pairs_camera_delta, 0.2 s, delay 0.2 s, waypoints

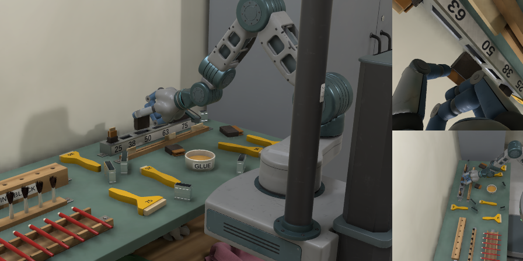R -159 -56 1736, -72 19 67, -63 23 -74, 42, tips 0 -30 156, -15 0 128, 0 31 159, 23 0 97. Base. Camera 615, 2 -95 -33

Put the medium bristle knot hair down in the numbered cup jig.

position x=+0 y=+6 z=+3 rotation rx=-0.1 ry=+0.1 rz=-0.1 grip=-14 thumb thumb_x=+0 thumb_y=+9 thumb_z=-3 index index_x=-3 index_y=+0 index_z=-3 middle middle_x=+0 middle_y=-16 middle_z=-6 ring ring_x=+1 ring_y=+0 ring_z=+2 | base forward=+0 left=+0 turn_left=+0.0
